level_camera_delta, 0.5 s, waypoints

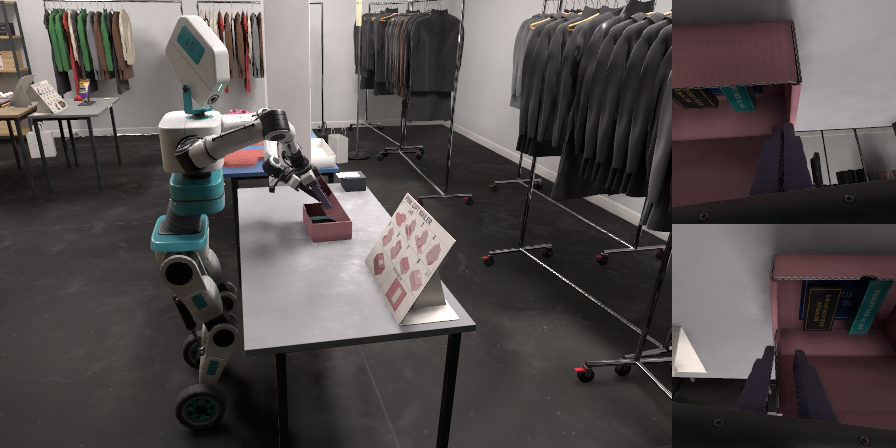R -29 692 1866, 51 85 12, -11 -7 99, 24. L -69 742 2070, 76 62 21, -30 5 95, 2. Base. Camera 1628, 0 38 92, 100 -1 0

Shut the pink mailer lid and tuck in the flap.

R485460482490482500499 L499501504503506501498 B500500500
